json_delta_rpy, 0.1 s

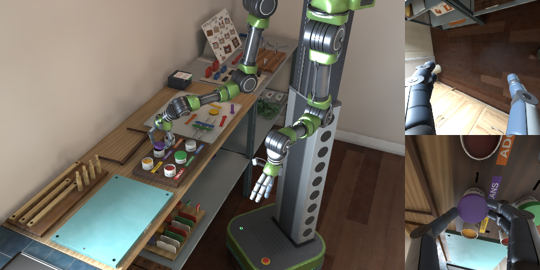R 582 -243 91, 22 0 -98, -75 64 -16, 48, tips 0 -33 144, 12 33 146, -12 32 146. L 385 358 166, 50 24 -83, -69 -46 -55, 126, tips 0 75 145, 12 -74 147, -12 -74 147. Base. Camera 1135 1395 1305, -36 -75 -56, -90 43 0

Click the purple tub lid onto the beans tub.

{"right": {"position": {"x": 0.6, "y": -0.5, "z": -2.1}, "grip": 0.27}}
